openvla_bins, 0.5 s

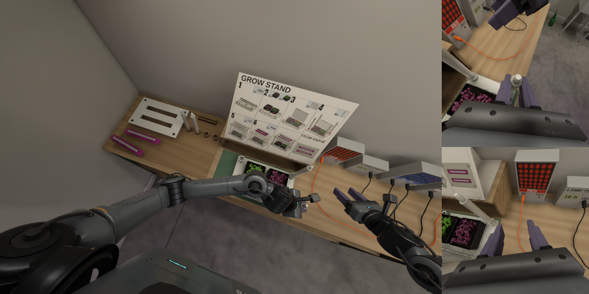R 497 182 624, 0 -40 92, 100 0 0, 50. L 320 233 613, 71 34 62, -12 92 -37, 20. Base. Head 20 69. Camera 853, 0 -36 -93

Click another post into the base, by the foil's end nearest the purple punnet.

128 128 128 128 128 128 135 128 130 132 129 127 128 93 128 128 128 128 128
